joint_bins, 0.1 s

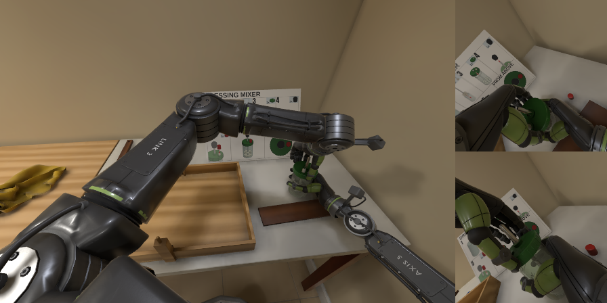R joints 49 35 -71 89 -74 3 -147, 553 16 57, 0 98 -22, 100 0 2, 37, tips 15 18 123, 21 80 127, 4 60 125, -13 71 121, -28 78 109. L joints 97 9 -96 82 65 -87 93, 553 -13 120, -7 -3 -100, -95 -32 8, 68, tips 16 -8 125, 22 -91 125, 4 -91 125, -13 -84 122, -28 -86 109. Torso joints 346. Base. Head 28 41. Camera 97 39 524, 67 36 -65, 47 -88 0

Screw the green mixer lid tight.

128 128 128 128 128 128 128 58 128 128 128 128 128 128 128 128 128 128 128 128 128 128 128 125 140 132 135 131 150 87 142 128 128 128 128 128 128 128 128 128 128 128 128 128 128 128 128 128 128 128 128 128
